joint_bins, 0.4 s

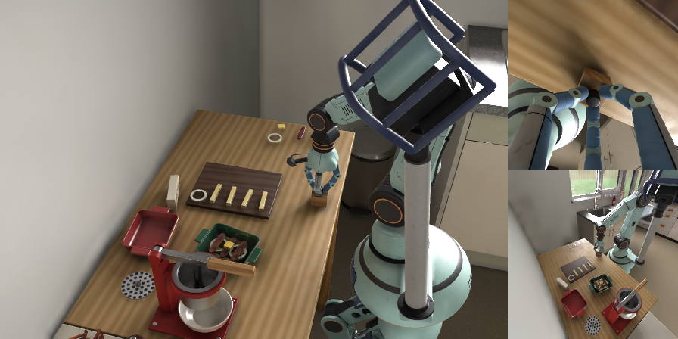R joints 23 -23 145 5 50 66, 180 -77 55, 0 1 -100, -5 -100 -1, 20, tips 0 -16 147, 16 9 147, -17 10 146. Torso joints 242. Base. Camera 73 1110 1122, 19 -74 -64, -97 -24 -1

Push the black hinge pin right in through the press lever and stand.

128 128 128 128 128 128 2 128 131 127 124 126 126 131 126 126 128 128 128 128
